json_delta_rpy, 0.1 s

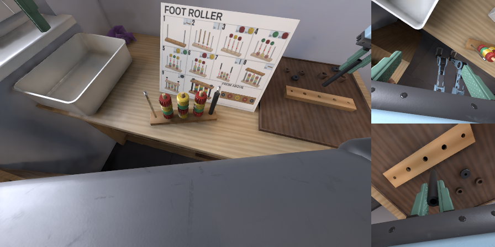R 521 -617 903, 1 1 -100, 63 77 1, 17. L 498 295 1085, -9 0 -100, 0 -100 0, 110. Base. Head -6 63. Camera 203 -6 1204, 45 -4 -89, -10 -100 0

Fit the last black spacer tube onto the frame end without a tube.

{"right": {"position": {"x": -0.6, "y": 2.9, "z": 14.7}, "grip": 0.10}}
